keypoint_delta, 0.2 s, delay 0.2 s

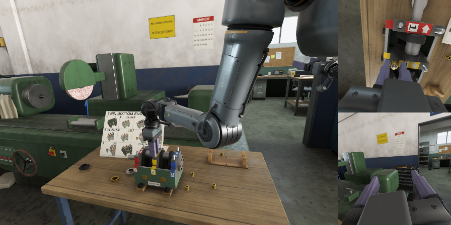R 643 37 877, -14 -19 97, 99 -10 12, 80. L -89 393 727, 0 100 0, 34 0 94, 25. Base. Camera 1370, -1 28 96, 100 5 0

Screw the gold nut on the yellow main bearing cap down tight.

R500500500 L500502500462500498535501503
